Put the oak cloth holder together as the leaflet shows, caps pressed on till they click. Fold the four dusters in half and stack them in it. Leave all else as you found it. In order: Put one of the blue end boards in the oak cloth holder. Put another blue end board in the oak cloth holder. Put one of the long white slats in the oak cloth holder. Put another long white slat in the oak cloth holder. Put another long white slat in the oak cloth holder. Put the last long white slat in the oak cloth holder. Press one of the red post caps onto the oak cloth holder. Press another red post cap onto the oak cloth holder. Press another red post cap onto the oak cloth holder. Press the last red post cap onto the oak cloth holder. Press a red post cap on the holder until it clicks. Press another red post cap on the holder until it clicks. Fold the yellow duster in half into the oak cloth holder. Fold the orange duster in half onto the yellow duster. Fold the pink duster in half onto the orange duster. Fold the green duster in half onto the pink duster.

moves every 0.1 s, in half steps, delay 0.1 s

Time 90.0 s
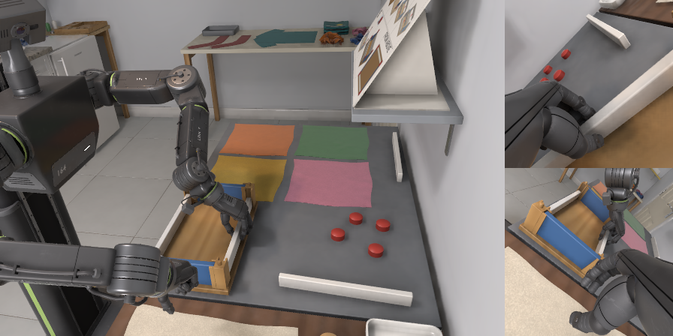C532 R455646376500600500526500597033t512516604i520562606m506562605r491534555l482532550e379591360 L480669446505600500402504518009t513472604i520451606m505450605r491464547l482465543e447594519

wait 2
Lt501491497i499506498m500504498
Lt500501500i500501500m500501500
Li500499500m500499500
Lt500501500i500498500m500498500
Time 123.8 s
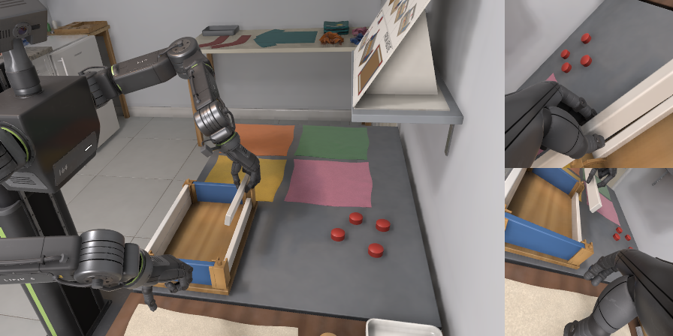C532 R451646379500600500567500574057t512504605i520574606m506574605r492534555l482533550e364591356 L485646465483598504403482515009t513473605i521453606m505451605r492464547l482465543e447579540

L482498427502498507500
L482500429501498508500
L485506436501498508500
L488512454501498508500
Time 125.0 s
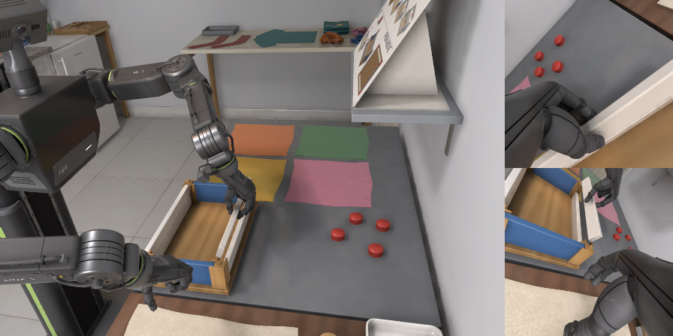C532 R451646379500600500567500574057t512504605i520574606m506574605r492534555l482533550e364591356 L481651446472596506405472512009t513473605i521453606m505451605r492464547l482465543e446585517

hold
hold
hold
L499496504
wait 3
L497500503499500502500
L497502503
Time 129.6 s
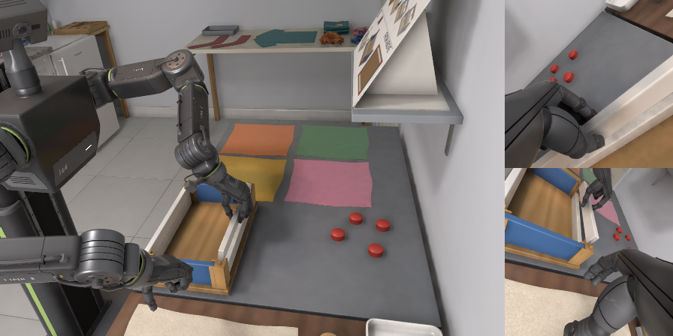C532 R451646379500600500567500574057t512504605i520574606m506574605r492534555l482533550e364591356 L481655446496600501401496513009t513473605i521453606m505451606r492464547l482465543e446583520

L493506502496500489500
L493504502496500489500
L493504502498500490500
L493504502499500492500
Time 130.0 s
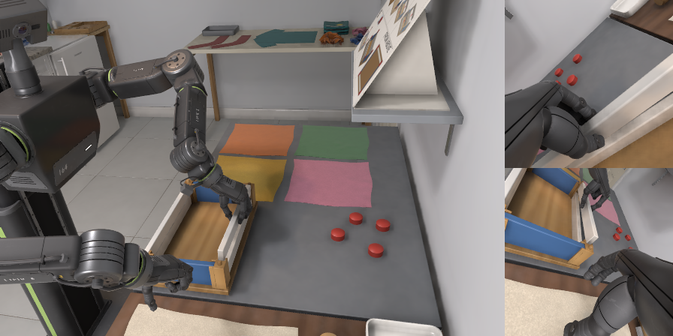C532 R451646379500600500567500574057t512504605i520574606m506574605r492534555l482533550e364591356 L480656446503600499401503513009t513473605i521453606m505450606r492464547l482465543e446583520

L494504501499500494500e498496490
L494502501499500494500e498498493
Le499502494
L496500502
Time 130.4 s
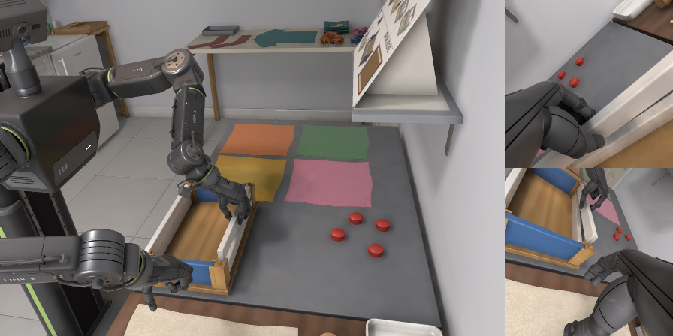C532 R451646379500600500567500574057t512504605i520574606m506574605r492534555l482533550e364591356 L480657446507600499401507513009t513473605i521453606m505450606r492464547l482465543e446582519

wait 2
L496502502
L496502502503500500500
L494504501
L494506501506502499500
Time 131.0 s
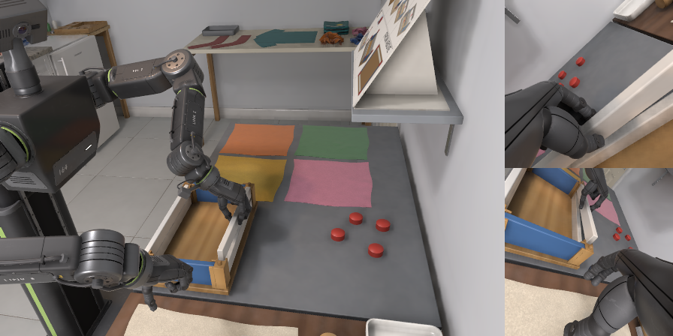C532 R451646379500600500567500574057t512504605i520574606m506574605r492534555l482533550e364591356 L480657446508600499401508513009t513473605i521453606m505450606r492464547l482465543e446583519

L494508501506502499500
L494508501507500498500
L494508501
L496508499504500498500
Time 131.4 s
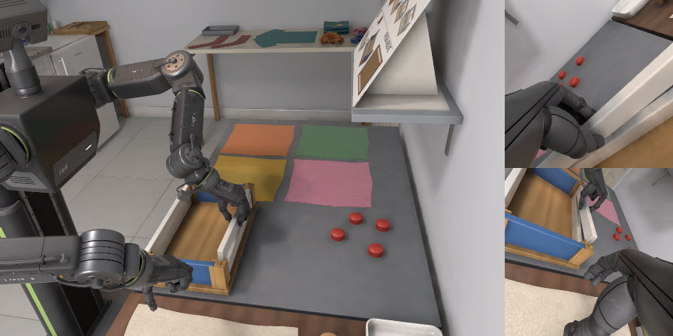C532 R451646379500600500567500574057t512504605i520574606m506574605r492534555l482533550e364591356 L480658446508600502401508513009t513473605i521452606m505450606r492464547l482465543e446583517

L496508499
L494510501503502500500
L494510501503500500500
L494510501503500500500
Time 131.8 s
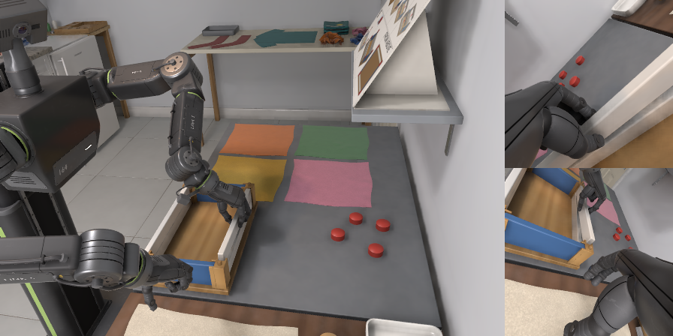C532 R451646380500600500567500574057t512504605i520574606m506574605r492534555l482533550e364591356 L480659446510599504401509514009t513473605i521452606m505450606r492464547l482465543e446584516

L494508501
L494508501
hold
L494506501
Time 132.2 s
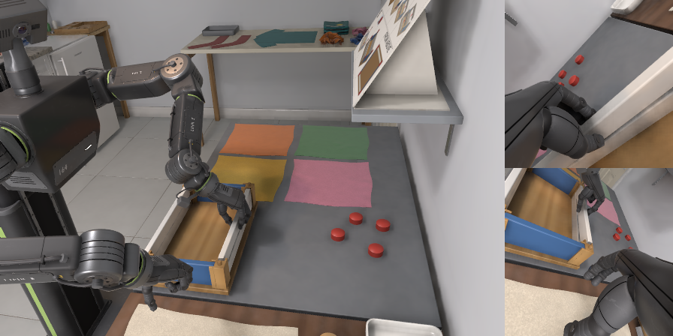C532 R451646379500600500567500574057t512504605i520574606m506574605r492534555l482533550e364591356 L480660446510599505401509514009t513473605i521452606m505450606r492464547l482465543e446585515

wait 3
Lt502491498i498508497m500503499
Lt500501500i500501500m500501500
Li500499500m500499500
Lt500502500i500499500m500498500
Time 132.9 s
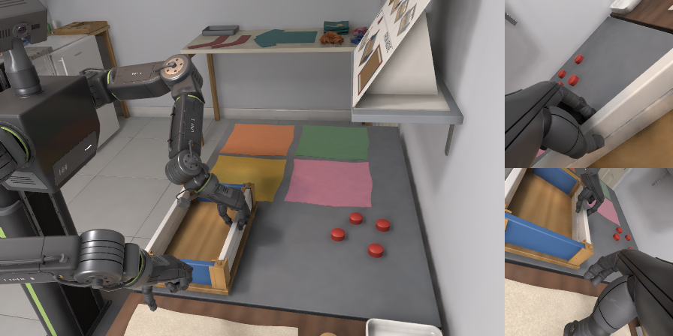C532 R451646379500600500567500574057t512504605i520574606m506574605r492534555l482533550e364591356 L480661446510599505401509514011t512473605i521451607m506449606r492464547l482465543e446585515

Lt500502499i499499499m500498499
Lt500503500i499498500m500498500
Lt500508500i500490499m500492499r500500502l500500502
Lt500510500i500485498m500490499r500501503l500501503
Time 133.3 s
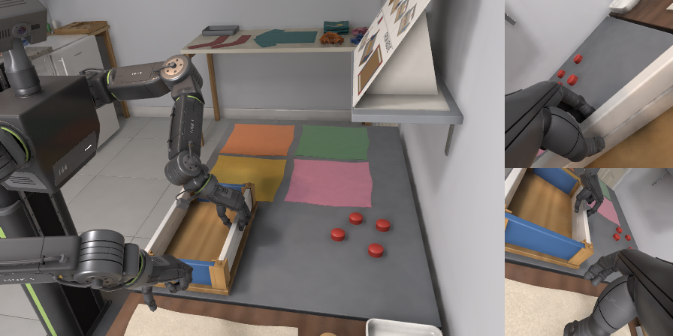C532 R451646379500600500567500574057t512504605i520574606m506574605r492534555l482533550e364591356 L479661446510599505401509514016t512476604i521448606m506446606r492464547l482465543e446585515

Lt500507500i499489498r500502506l501502505
Li499495500m500496500r500500504l500501503
Li499501500r500501502
Lr500500502l500500501
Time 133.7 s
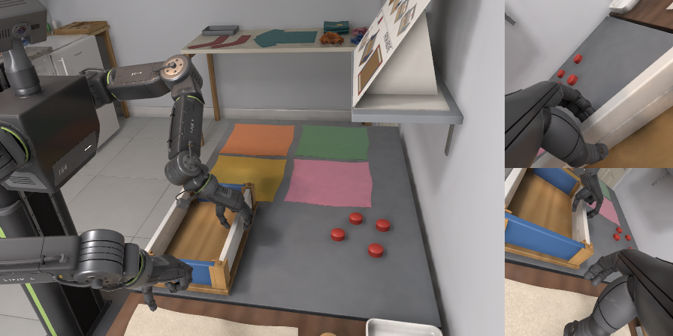C532 R451646379500600500567500574057t512504605i520574606m506574605r492534555l482533550e364591356 L479661446510599505401509514035t512484604i520436605m506437605r492465552l482467547e446585515

Li500501500l500500501
hold
Lr500500502l501501502
Ll501500502
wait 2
L499482502499504504500t500506500i500495500m500494500e499488504
L500462503497508507500t500511500i500489500m500489500e500478516
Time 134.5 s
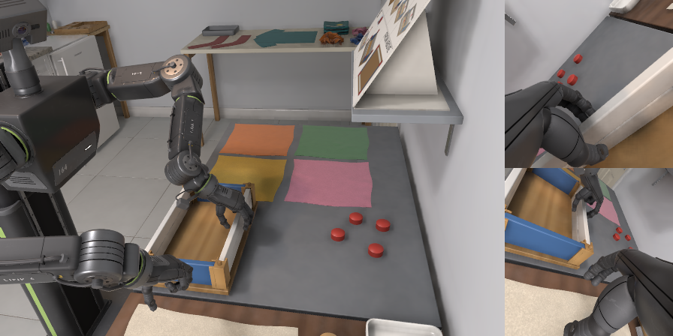C532 R451646379500600500567500574057t512504605i520574606m506574605r492534555l482533550e364591356 L479661446510599505401509514035t512484604i520437605m506437605r492466555l482467550e446585515

L502442514494514513500i500490500e502464542
L502434530492518517500e503460564
L505446555494524513500
L504466578497530507500
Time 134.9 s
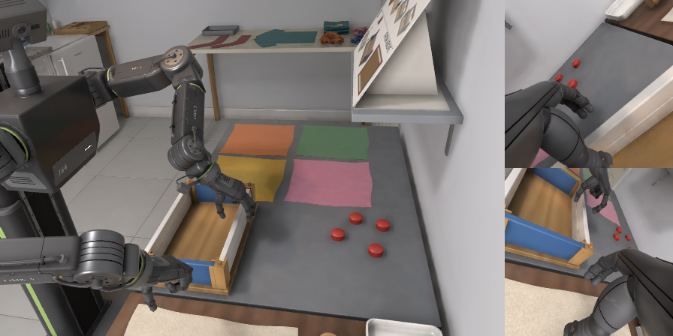C532 R451646379500600500567500574057t512504605i520574606m506574605r492534555l482533550e364591356 L480653448503600502402503521055t512494604i520427605m506427605r492466555l482467550e446579522

L506484592497532503500
L505490599499532502500
L505494602500532500500e485494608
L505494602502530501500e477494605
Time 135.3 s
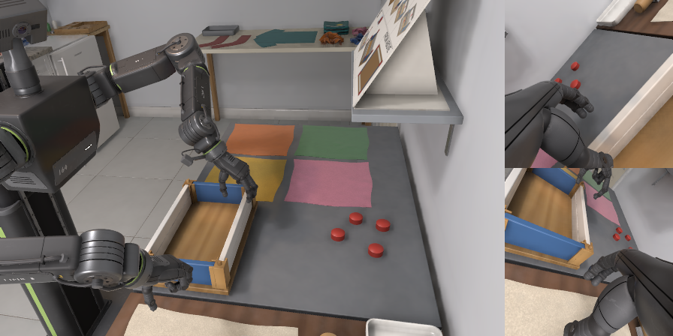C532 R451646380500600500567500574057t512504605i520574606m506574605r492534555l482533550e364591356 L481648462500600500408500539056t512495604i520427605m506426605r492466555l482467550e446576542

L507494600500530500500e471496603
L505496599502530501500e468500595
L505496589500528500500
L504496578500524500500
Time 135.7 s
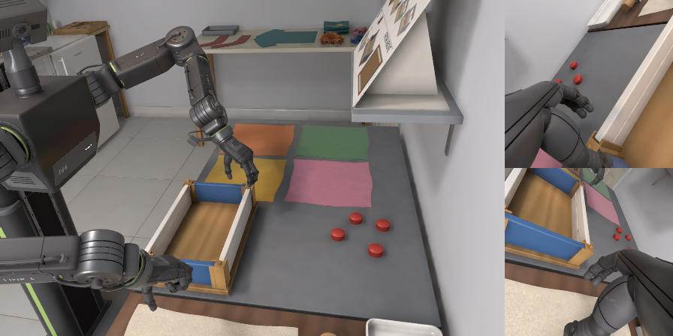C532 R451646379500600500567500574057t512504605i520574606m506574605r492534555l482533550e364591356 L482648480501600500417500556056t512495604i520427605m506426605r492466555l482467550e441575561

L504496559500518500500e476520558
L500498541502514501500e485522542
L500500523
hold
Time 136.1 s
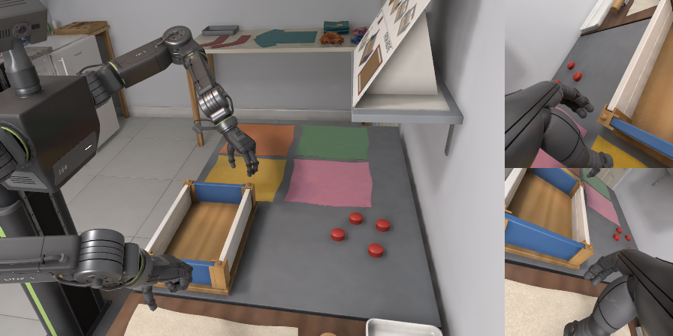C532 R451646380500600500567500574057t512504605i520574606m506574605r492534555l482533550e364591356 L483647492501600500425500566056t512495604i520427605m506426605r492466555l482467550e436578572

hold
hold
hold
L497498503 B505503500
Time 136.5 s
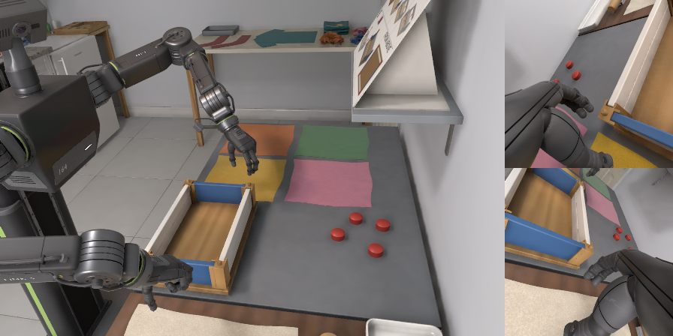C532 R451646379500600500567500574057t512504605i520574606m506574605r492534555l482533550e364591356 L483647493500600501426500567056t512495604i520427605m506426605r492466555l482467550e436579573

B515507500
B525512499
L507506503499500502500 B534516499
B541520500
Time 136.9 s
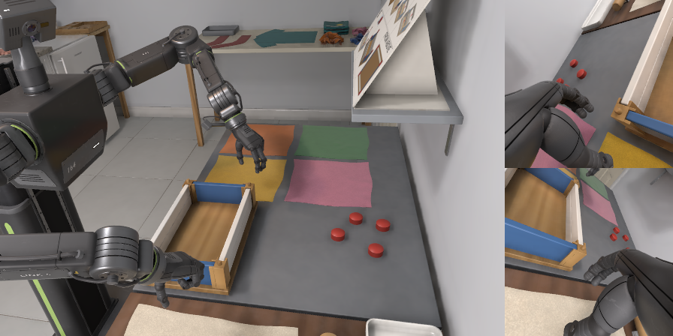C532 R459646381501600500567500574057t512504605i520574606m506574605r492534555l482533550e371591358 L491647495501600501426500567056t512495604i520427605m506426605r492466555l482467550e443579575

B547523500
B551524499
B553525499
B553525499
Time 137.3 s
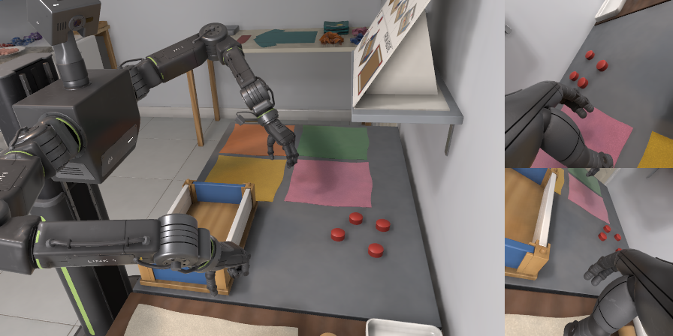C532 R482646387500600500567500574057t512504605i520574606m506574605r492534555l482533550e392591363 L515647500500600500426500568056t512495604i520427605m506426605r492466555l482467550e464579580

B551524499
B546522500
B539519500
B532516499
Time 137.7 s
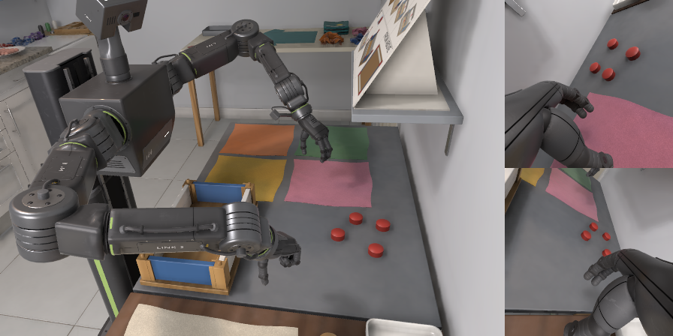C532 R505646392500600500568500574057t512504605i520574606m506574605r492534555l482533550e415591368 L538648506500600500426500568056t512495604i520427605m506426605r492466555l482467550e488579586

B523511499
B513506500
hold
hold
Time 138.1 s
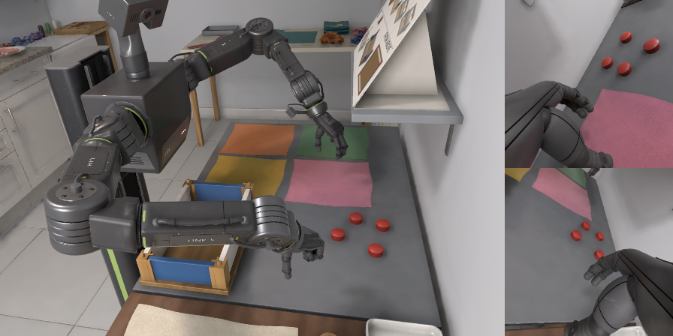C532 R515646395500600500568500574057t512504605i520574606m506574605r492534555l482533550e426591371 L548647508500600500426500568056t512495604i520427605m506426605r492466555l482467550e500579589

hold
hold
hold
hold
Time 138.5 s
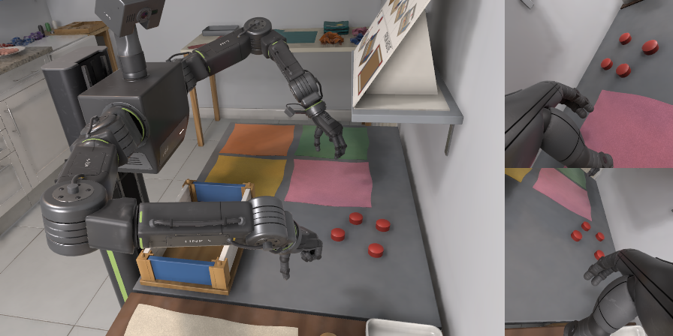C532 R514646394500600500568500574057t512504605i520574606m506574605r492534555l482533550e427591371 L547647507500600501426500568056t512495604i520427605m506426605r492466555l482467550e500579588

hold
hold
R505502517500502500500t500502500m500499500
R516506534500506500500t501508500i500497500m500496500r500500499l500500499
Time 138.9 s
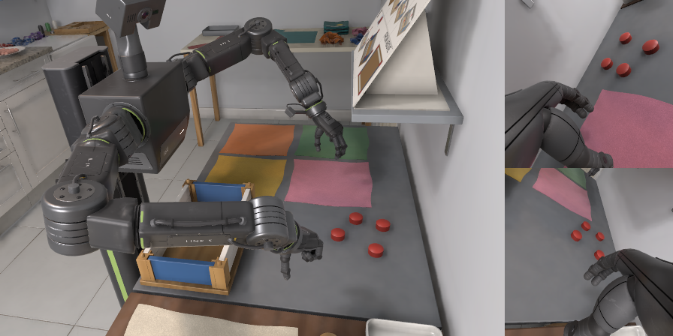C532 R514646394500600500568500574057t512504605i520574606m506574605r492534555l482533550e427591371 L547647507500600501426500568056t512495604i520427605m506426605r492466555l482467550e500579588

R529512557500510500500t500503500i500499500m500498500r500499500l500500499
R536514573500512500500t500499500m500501500l500499500
R540516584500514500500i500501500m500502500r500500501l500500501
R541518587500514500500e561484520
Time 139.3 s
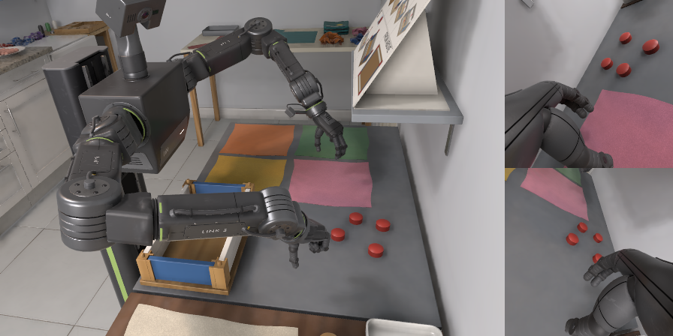C532 R519648404500600500572500569053t513507605i520573606m506573605r492533555l482533550e432590372 L547647507500600501426500568056t512495604i520427605m506426605r492466555l482467550e500579588

R541518587501514498500e568478527
R542518585500514497500e570480531
R542518585500514497500e574482536
R544518586500514497500e573480540
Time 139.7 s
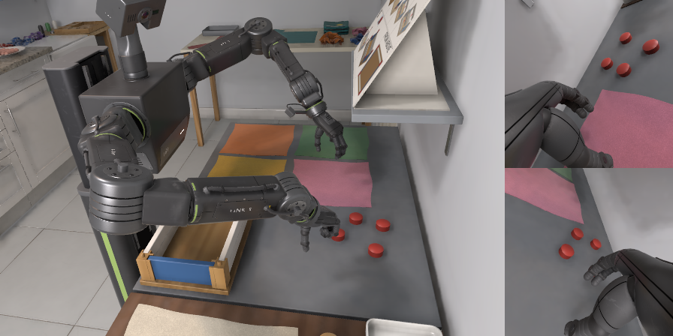C532 R528652419500600500578500563055t512505605i520573606m506574605r492534556l482533551e443587376 L547647507500600501426500568056t512495604i520427605m506426605r492466555l482467550e500579588

R542520585501516498500e578488547
R543526583500516500500e575504547
R541534579500514500500
R541538577501512498500
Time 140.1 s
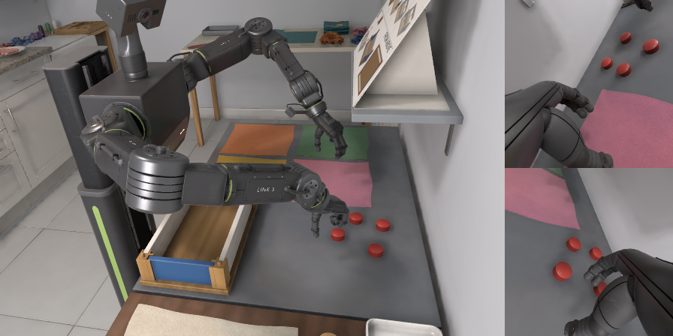C532 R536656434499600500584501555055t512505605i520573606m506574605r492534556l482533551e456584384 L547647508500600501426500568056t512495604i520427605m506426605r492466555l482467550e500579588

R537540566500512497500
R530540555500510497500
R523532539500508497500
R514524527501506498500
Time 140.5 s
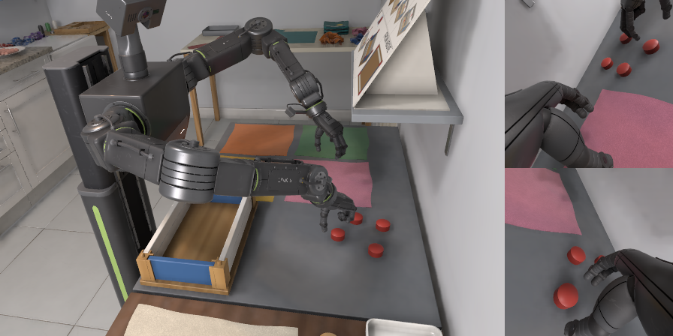C532 R542664446500600500587500549055t512505605i520573606m506574605r492534556l482533551e468587393 L547647508500600501426500568056t512495604i520427605m506426605r492466555l482467550e500579588

R507512516
R502504507
hold
hold
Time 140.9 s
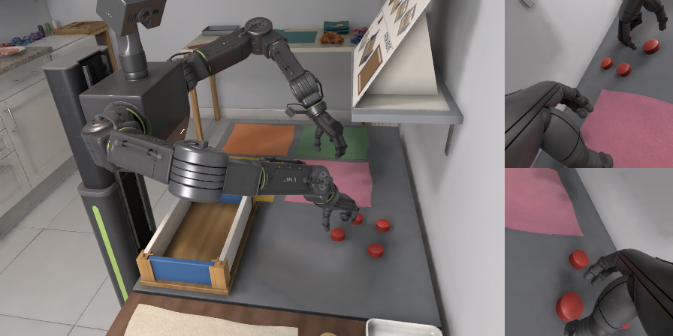C532 R544666449500600500588500548055t512505605i520573606m506574605r492534556l482533551e471589396 L547647508500600500426500568056t512495604i520427605m506426605r492466555l482467550e500579588

R498504499
R498510499
R498516499e508504509
R497522500497500500500e510508510
R497524500e508508509
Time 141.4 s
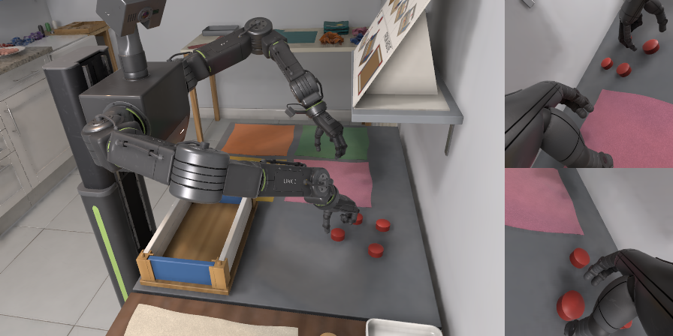C532 R544668448500600500588500548055t512505605i520573606m506574605r492534556l482533551e471590396 L547647508500600500426500568056t512495604i520427605m506426605r492466555l482467550e500579588

R496524499
R497522500500502500500
R498518499
R498514499
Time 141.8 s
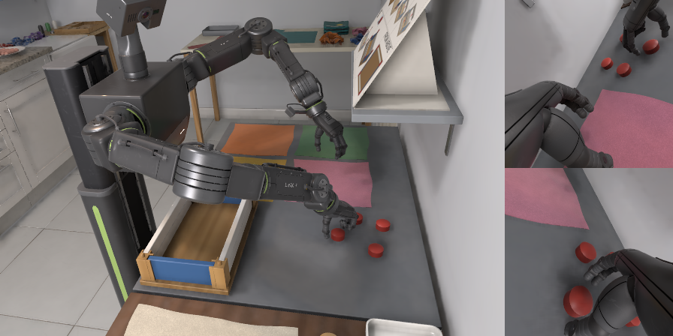C532 R544672448500600499588501547055t512505605i520573606m506574605r492534556l482533551e472591397 L547647508500600500426500568056t512495604i520427605m506426605r492466555l482467550e500579588

R497510500
hold
hold
hold
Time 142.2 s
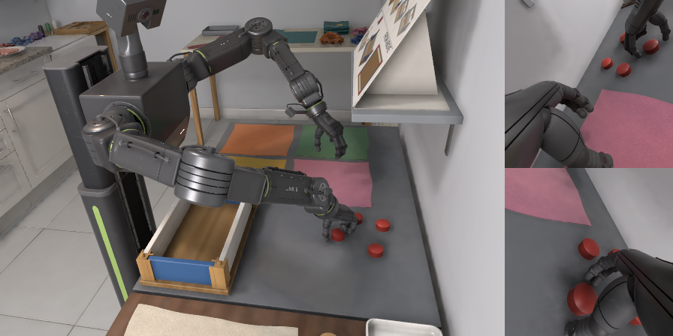C532 R544675448500600499588501547055t512505605i520573606m506574605r492534556l482533551e473593398 L547647508500600500426500568056t512495604i520427605m506426605r492466555l482467550e500579588

Rt500503500i500499500m500497500
Rt500505500i500496500m500495500
hold
Rt500504500i500496500m500495500
R497500500t500504500i500496500m500495500
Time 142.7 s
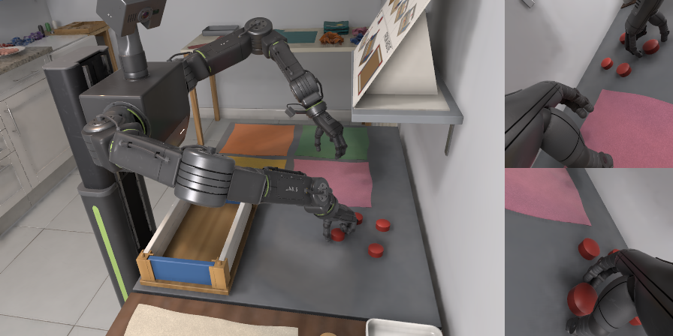C532 R544675448500600499588500547047t513509605i520570606m506569605r492534556l482533551e473593398 L547647508500600500426500568056t512495604i520427605m506426605r492466555l482467550e500579588

Rt500504500i500496500m500495500
Rt500504500i500495500m500495500
Rt500504500m500495500
Rt500504500i500495500m500495500
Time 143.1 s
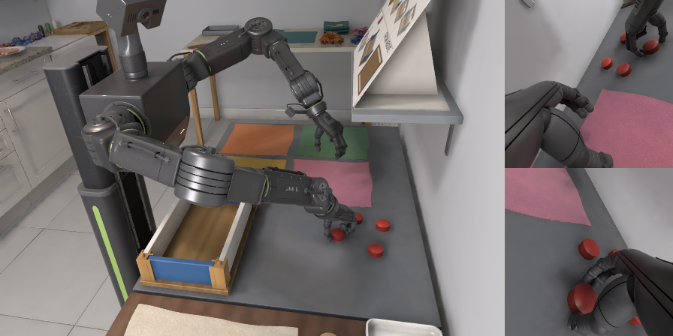C532 R544675448500600499588500547040t513513605i520567606m506564605r492534556l482533551e473593398 L547647508500600500426500568056t512495604i520427605m506426605r492466555l482467550e500579588

Rt500504500i500494500m500495500
Rt500504500i500494500m500495500
Rt500499500i500493500m500501500
Rt500499500i500492500m500501500
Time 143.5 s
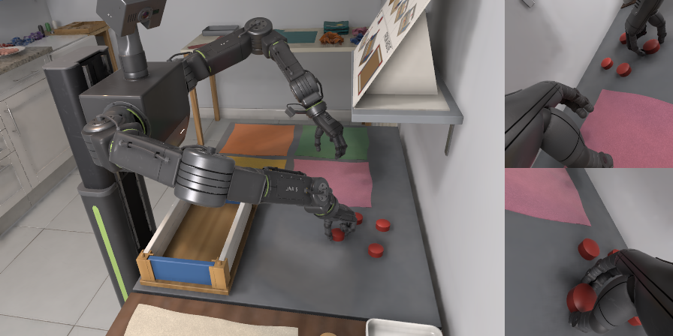C532 R544675448500600500588500547032t513516605i520563606m506559606r492534556l482533551e473593398 L547647508500600500426500568056t512495604i520427605m506426605r492466555l482467550e500579588

Ri500492500
Ri500491499
Ri499490499
Rt500506499i499494498m500497499l500500499
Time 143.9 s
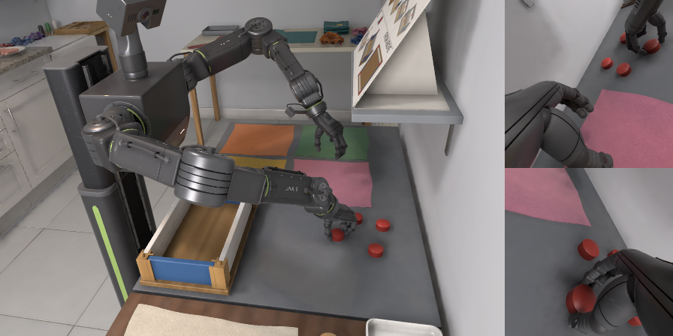C532 R545674448500600500588500547032t513515605i521559607m506561605r492534556l482533551e473593397 L547647508500600500426500568056t512495604i520427605m506426605r492466555l482467550e500579588

Rt501515497i498492497m499494498r500500498l500500498
Rt502522495i498490496m499492497
Ri498489497m500493498r500500497l501500498
Ri498488497l501500498
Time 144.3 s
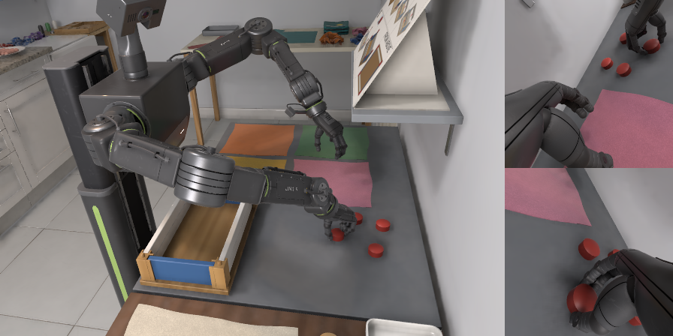C532 R544675448500600500588500547028t512517604i520557606m505558604r492534554l482533549e473593397 L547647508500600500426500568056t512495604i520427605m506426605r492466555l482467550e500579588

Rr500500498
Ri498487497r500500498l500500498
Rr500500498l500500498
hold
Rr500500498l500500498
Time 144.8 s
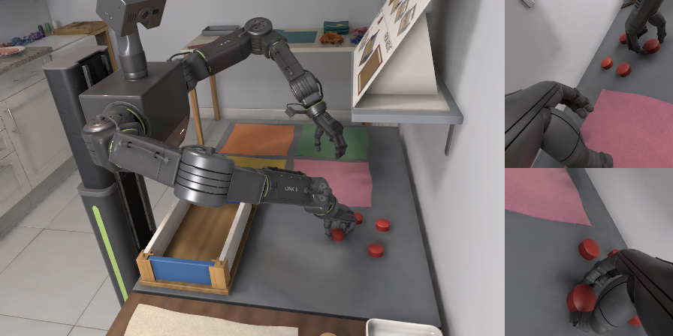C532 R544675448500600500588500547028t512517604i520557606m506558605r492534551l482533546e473593397 L547647508500600500426500568056t512495604i520427605m506426605r492466555l482467550e500579588

R498498499 L498500499
R498484499 L501502493
R496466499r499501498l500501499 L505506484500498500500
R488444496500498500500 L510508475
R476434488 L515512466500496500500
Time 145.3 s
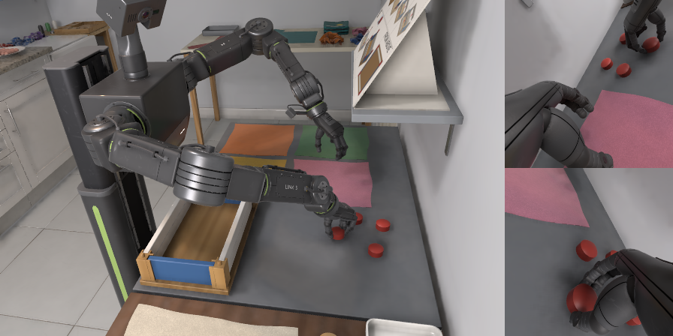C532 R544672448500600499588500547028t512517604i520557606m506558605r492534549l482533544e472592397 L547648506500600500426500568056t512495604i520427605m506426605r492466555l482467550e501579587

R458440476500494500500 L516514461500496500500
R439456467500490500500 L515516458498494499500
R429468458500486500500e432500441 L515514458
R423474456500486500500r500501499l500501499e425506440 L515516458498496499500
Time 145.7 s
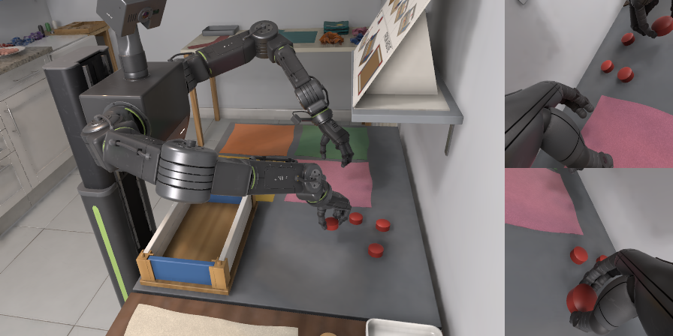C532 R538662444500600499587500550028t512517604i520557606m506558605r491535548l482534544e465586390 L551650500499600500424499566056t512495604i520427605m506426605r492466555l482467550e505580580

R423476456502486501500e425500447 L515516458500496500500
R423478456500488503500 L514516460500496500500
R423478456500488503500 L511516460500496497500
R421478457500488503500 L510516459
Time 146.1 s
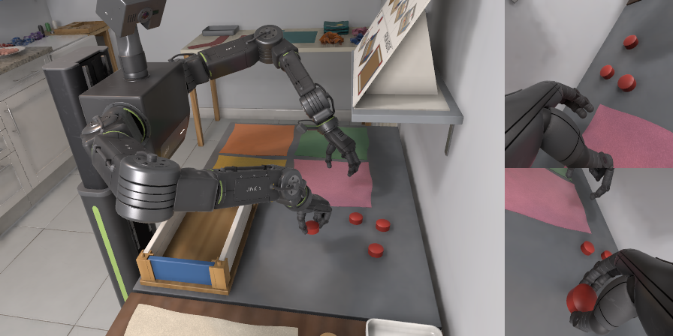C532 R525658436501600499582500557028t512517604i520557606m506558605r491535547l482535543e451586380 L554654492499600500423499564056t512495604i520427605m506426605r492466555l482467550e508583572

R421478457500486500500 L508518458498498499500
R423478459500486500500e409526466 L508518458e512512453
R423480456500486503500 L507518459500498500500
R423480456500486503500 L507516459
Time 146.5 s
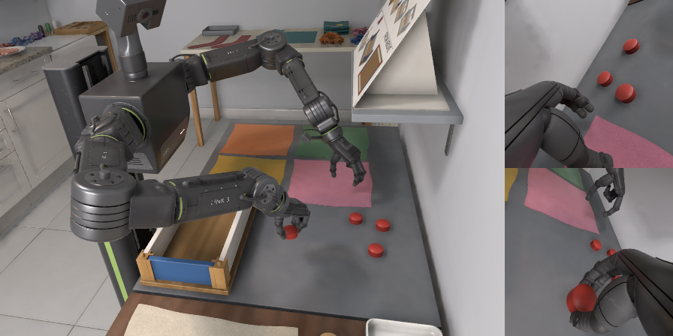C532 R513654429501600500578500562028t512517604i520557606m506558605r491535547l482535543e434588373 L555657485500600500422500563056t512495604i520427605m506426605r492466555l482467550e511585564

R421480457500486503500 L507516459
R420482459500486500500 L507518459498498499500
R420486459500486503500 L507518459
R420490459500486503500 L505518458498498499500
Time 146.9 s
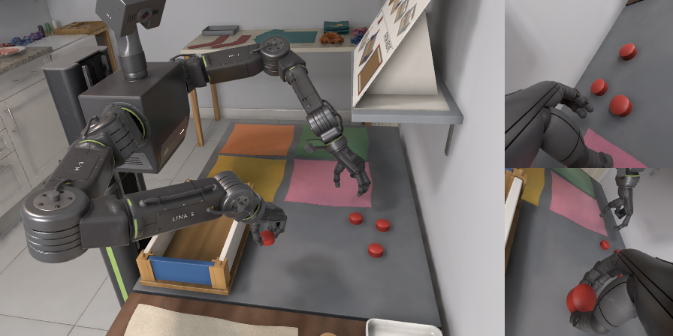C532 R497650421501600500572500569028t512517604i520557606m506558605r491535547l482535543e416593370 L557660477499600500421499562056t512495604i520427605m506426605r492466555l482467550e512588556

R418494462500484503500 L505518458
R419498463500484503500 L506518461500498497500
R425500468500486503500 L505516465
R434502473500488503500 L504512470
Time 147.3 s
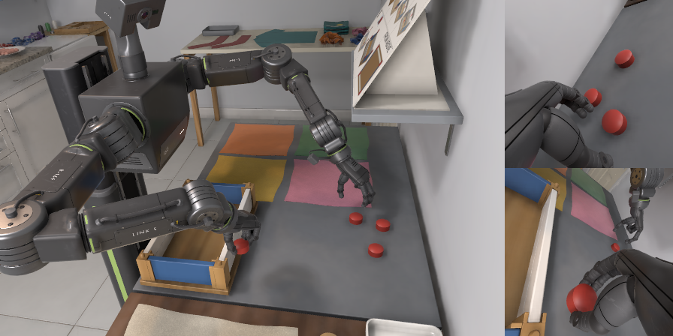C532 R483649413500600500566500575028t512517604i520557606m506558605r491535547l482535543e399600371 L558664469500600500421500561056t512495604i520427605m506426605r492466555l482467550e513592548

R451502481500490503500t504519496m499493498r500501500 L503510477500498500500e497506469
R464500487500492503500e471516510 L504506485
R481500492e488514506
Re496510502 L500500497
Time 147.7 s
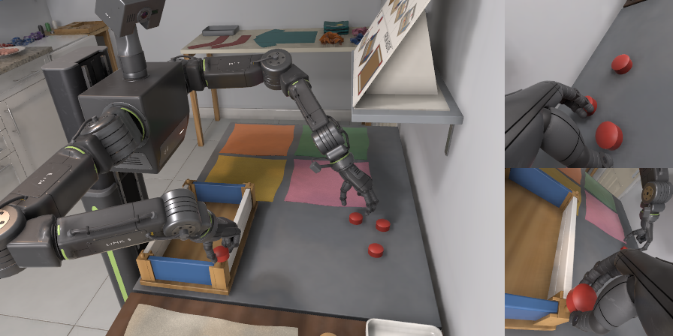C532 R474649409499600501561500579028t513517604i520557606m505557605r491536547l482535543e389603374 L559666464500600500420500560056t512495604i520427605m506426605r492466555l482467550e512594542

hold
Rt501519495
hold
hold
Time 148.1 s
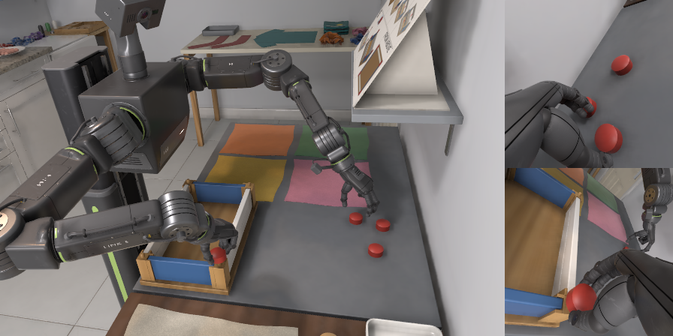C532 R472650409499600501560500580027t514517605i520557606m505557605r492536547l482535543e388605375 L559666463500600500420500560056t512495604i520427605m506426605r492466555l482467550e512594541

hold
hold
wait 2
R499500504t500519495 L497500503
R499502504 L497502503
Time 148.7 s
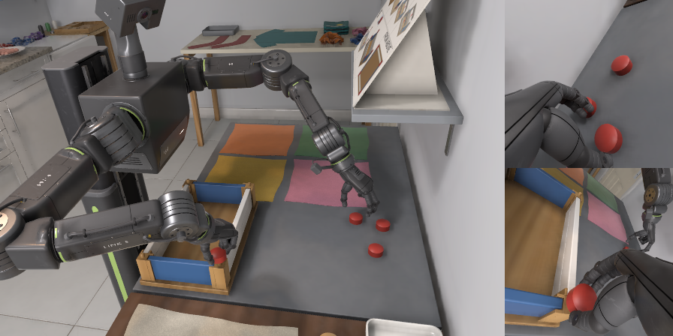C532 R472650409498600501560500580027t513517605i520557606m505557605r492536547l482535543e388605375 L559666463500600500420500560056t512495604i520427605m506426605r492466555l482467550e512594541

R500504503 L497506503
R499506502 L499510502
R499508502502500501500 L499510502
R499508502 L499510502
